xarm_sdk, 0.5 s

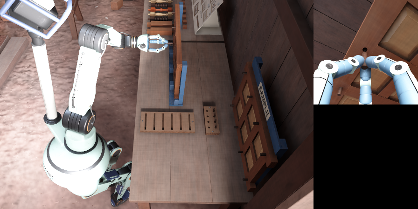R 550 85 295, 75 -66 -3, -2 2 -100, 3, tips 0 -11 146, 7 4 145, -9 5 146. Base. Camera -199 -757 1289, 37 46 -81, 77 -63 0
arm.set_servo_cartesian([549.5, 85.4, 295.0, -91.6, 0.1, -131.4])
arm.set_gripper_position(21)
arm.move_thumb(0.0, -11.3, 146.1)
arm.move_index(7.0, 4.1, 145.3)
arm.move_middle(-8.6, 4.6, 145.7)
base.move(0.0, 0.0, 0.0)

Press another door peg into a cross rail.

arm.set_servo_cartesian([557.3, 79.1, 295.0, -91.3, 0.1, -131.0])
arm.set_gripper_position(55)
arm.move_thumb(0.0, 6.3, 135.6)
arm.move_index(-12.0, -8.9, 131.3)
arm.move_middle(11.7, -10.5, 129.0)
